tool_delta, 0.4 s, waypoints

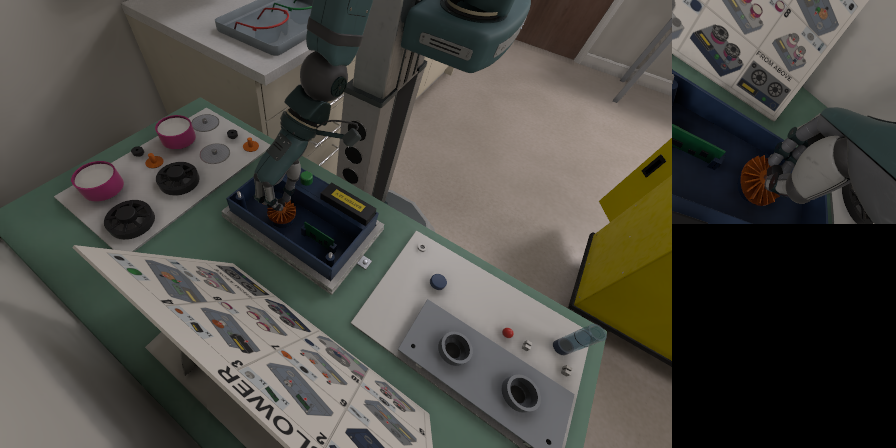R -75 489 400, 0 100 0, -75 0 -66, 7, tips 15 36 125, 25 58 125, 6 57 125. Base. Camera 563, 5 81 58, 100 -6 0

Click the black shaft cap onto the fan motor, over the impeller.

R500500505500500499493t501514495i498493498m499493497 B500500500
